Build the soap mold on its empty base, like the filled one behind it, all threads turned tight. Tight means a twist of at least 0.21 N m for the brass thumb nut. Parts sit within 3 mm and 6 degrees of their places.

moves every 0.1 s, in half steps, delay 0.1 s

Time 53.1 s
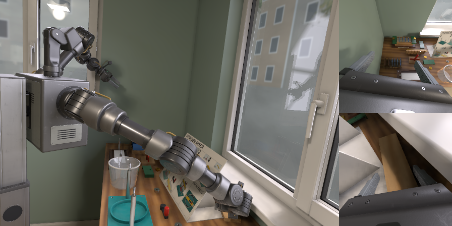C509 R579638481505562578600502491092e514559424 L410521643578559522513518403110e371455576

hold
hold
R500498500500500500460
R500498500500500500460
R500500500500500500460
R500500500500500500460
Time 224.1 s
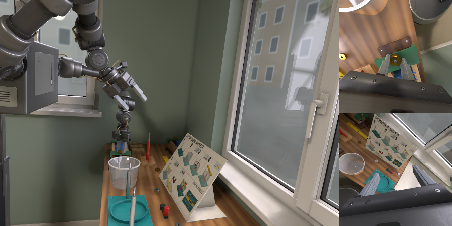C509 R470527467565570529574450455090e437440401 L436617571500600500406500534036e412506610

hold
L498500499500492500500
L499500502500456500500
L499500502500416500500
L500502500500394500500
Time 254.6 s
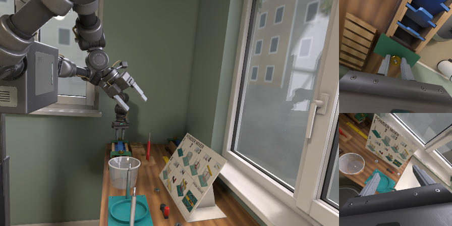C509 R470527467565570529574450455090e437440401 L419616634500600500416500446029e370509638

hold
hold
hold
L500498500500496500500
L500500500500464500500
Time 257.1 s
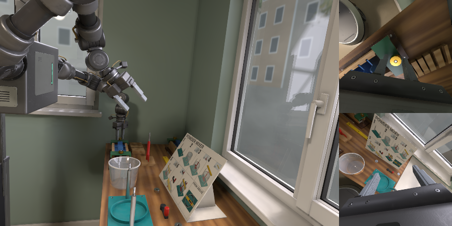C509 R470527467565570529574450455090e437440401 L418616634500600500534500594039e365519638

L501500498500392500500
L503500499500390500500
L500500500500394500500
L500500500500426500500
hold
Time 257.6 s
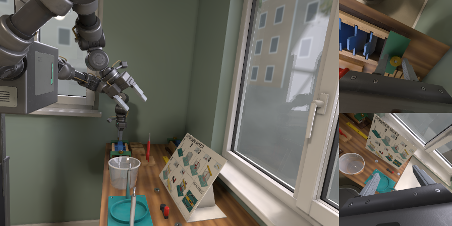C509 R470527467565570529574450455090e437440401 L419616634500600500448500586039e364521637

L500500500498494499500
L500498500500500500485
L500498500500500500500
hold
hold
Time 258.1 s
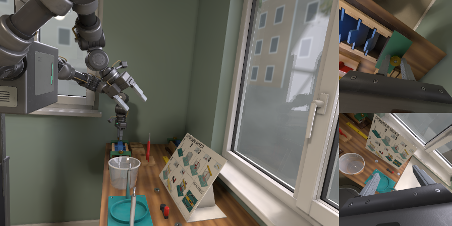C509 R470527467565570529574450455090e437440401 L419616634500600500446500584029e364521637

L500500500500504500500
L500500500500536500493
L500500500500576500504
L500500500500602500500
L500500500500610500500e504486502
L500500500500610500500
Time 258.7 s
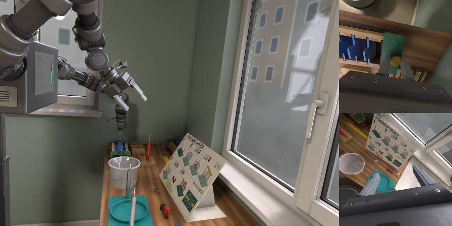C509 R470527467565570529574450455090e437440401 L418616634500600500498500600029e365519637

L499500497500608500500
L499500497500610500500
L499500497500610500500
L499500497500608500500
L499500497500610500500
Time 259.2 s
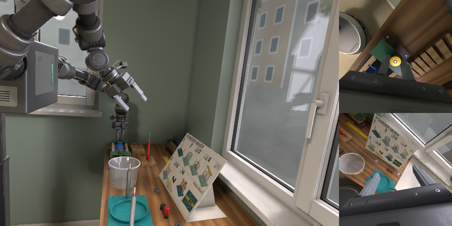C509 R470527467565570529574450455090e437440401 L419616634500600500582500557029e366517638

L499500497500610500500e508486501
L499500497500610500500
L499500497500610500500
L499500497500608500500
L499500497500610500500
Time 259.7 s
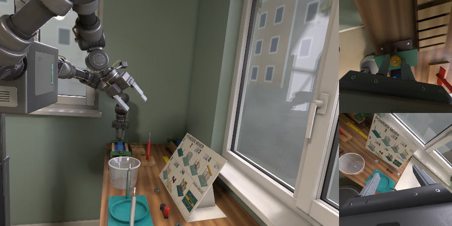C509 R470527467565570529574450455090e437440401 L419616634500600500593500464029e367515638

L499500497500610500500
L497500497500610500500
L497500497500608500500e506486501
L496500498500610500500
L496500498500610500500
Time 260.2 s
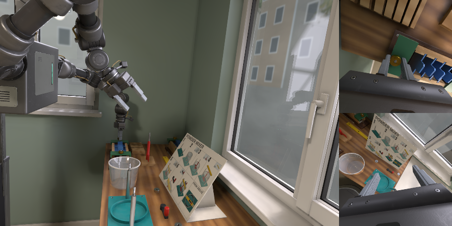C509 R470527467565570529574450455090e437440401 L419616634500600501522501402029e368512638

L496500498500610500500
L496500498499608502500
L498500499499610502500
L498500499500608500500
L498500499500576500500
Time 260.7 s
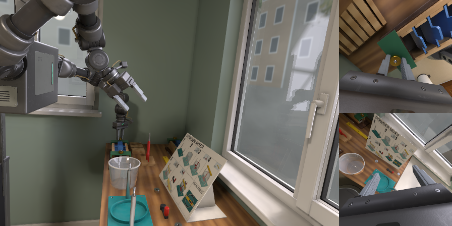C509 R470527467565570529574450455090e437440401 L419616634500600500431500428029e369510638

hold
hold
hold
L498500499500500500510
hold
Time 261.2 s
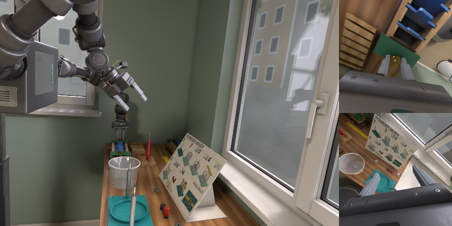C509 R470527467565570529574450455090e437440401 L419616634500600500416500446034e369510638

hold
L500500500
L500500500500484500500
L500500500500444500500e504500500
L500500500500408500500
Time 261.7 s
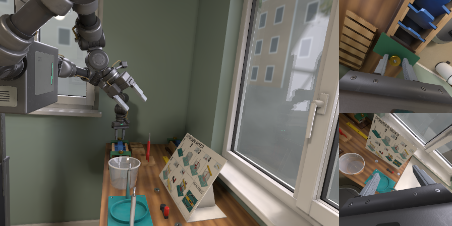C509 R470527467565570529574450455090e437440401 L418616634500600500426500433039e369510638

L501498498500394500500
L498500499499390502500
L500500500500392500500
L500500500500390500500
L500500500500390500500
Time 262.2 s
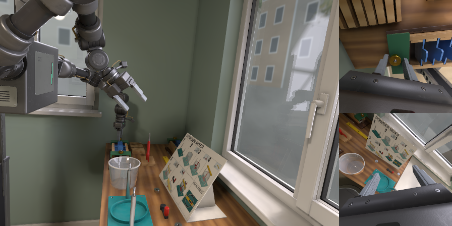C509 R470527467565570529574450455090e437440401 L418616634500600500514500401039e368512638

L500498500500392500500
L500500500500392500500e500504500
L500500500500390500500
L500500500500390500500
L498498499499390502500
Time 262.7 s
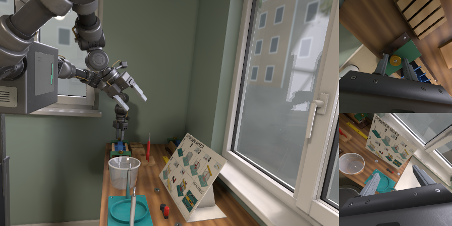C509 R470527467565570529574450455090e437440401 L418616634500600500590500456039e367514638

L500498500499390502500
L500500500500390500500
L500500500500390500500
L500500500500392500500
L500500500500392500500e498504499
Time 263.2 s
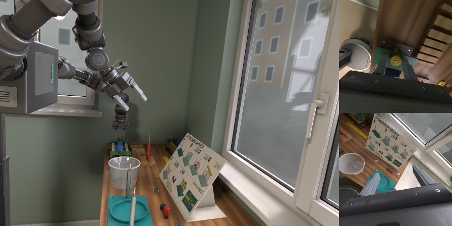C509 R470527467565570529574450455090e437440401 L418616634500600500586500551039e366518638

L501500498500392500500
L501500498500390500500
L500500500500390500500
L500500500500392500500
L500500500500390500500
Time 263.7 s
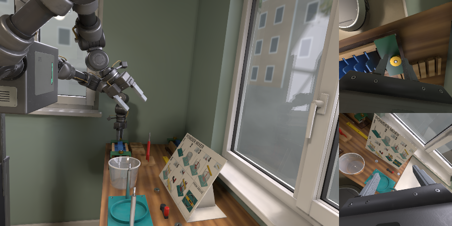C509 R470527467565570529574450455090e437440401 L419616634500600500506500600039e365520637

L500500500500390500500
L500498500498408499500e497502501
L498500499498446499500
hold
L498500499
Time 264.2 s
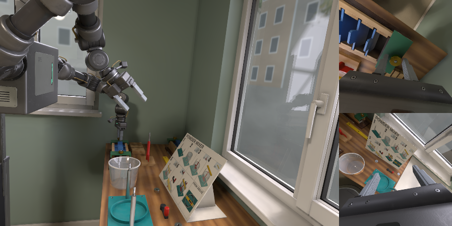C509 R470527467565570529574450455090e437440401 L418616634500600500445501584039e364521637

L500500500500502500485
hold
hold
hold
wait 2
L500498500500516500493
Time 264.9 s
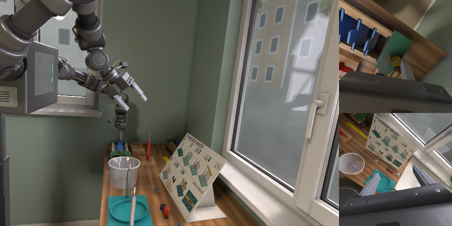C509 R470527467565570529574450455090e437440401 L419616634500600499446501584029e364521637

L500498500500556500504
L500500500502592501500
L500500500502606501500
L500500500500608500500
L501498498500608500500
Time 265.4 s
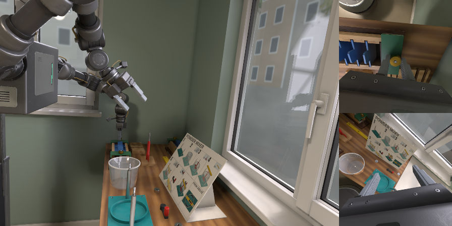C509 R470527467565570529574450455090e437440401 L418616634500600500507500600029e365520637

L499498497500610500500e504486502
L499498497500610500500
L499498497500610500500
L499500497500610500500
L499500497500610500500
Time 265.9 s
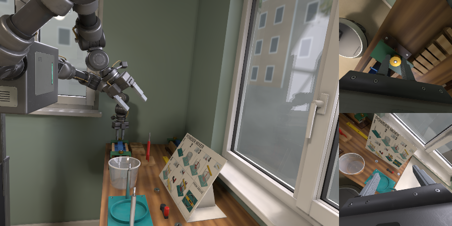C509 R470527467565571529574450455090e437440401 L419616634499600500587501549029e366517638

L499500497500610500500e506488501
L499500497500610500500
L499500497500610500500
L499500497500608500500
L499500497500610500500
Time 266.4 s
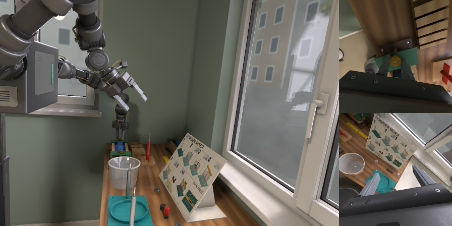C509 R470527467565570529574450455090e437440401 L419616634499600500589501455029e367515638

L497500497500610500500
L497500497500610500500e504486502
L497500497500610500500
L496500498500610500500
L496500498499610502500
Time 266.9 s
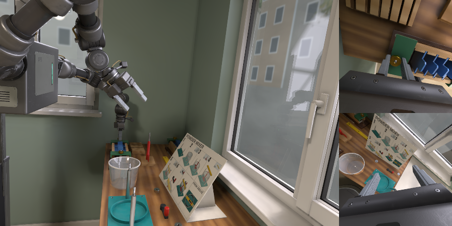C509 R470527467565570529574450455090e437440401 L419616634500600501512501401029e368512638

L496500498499608502500
L498500499500610500500
L498500499500610500500e509484500
L498500499500594500500
L498500499500552500500
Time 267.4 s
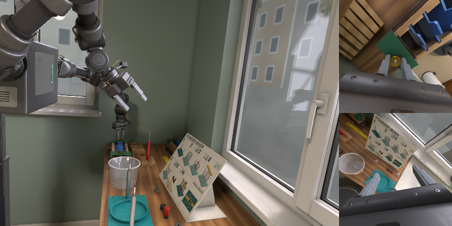C509 R470527467565570529574450455090e437440401 L419616634501600500425501434029e370509638

hold
L498498499500502500500
hold
hold
L498498499500500500510
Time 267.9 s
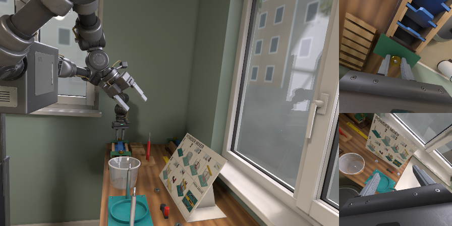C509 R470527467565571529574450455090e437440401 L419616634501600500416500446029e370509638

hold
hold
L500500500
L500500500500484500500
L500500500500444500500
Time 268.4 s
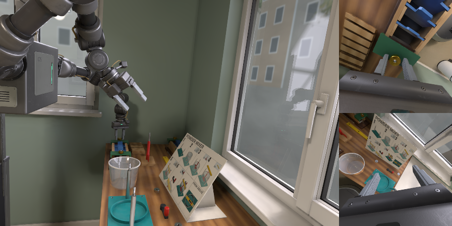C509 R470527467565570529574450455090e437440401 L418616634500600500418500443039e370509638

L500500500500408500500
L500500500500392500500
L500500500499390502500
L500500500499390502500
L500500500500390500500
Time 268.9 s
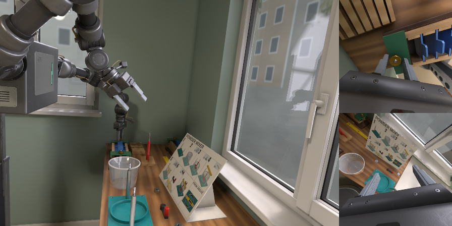C509 R470527467565570529574450455090e437440401 L418616634500600500495500400039e369512638

L500500500500392500500
L500498500500392500500e496504500
L501498498500390500500
L501500498500390500500
L498500499500390500500
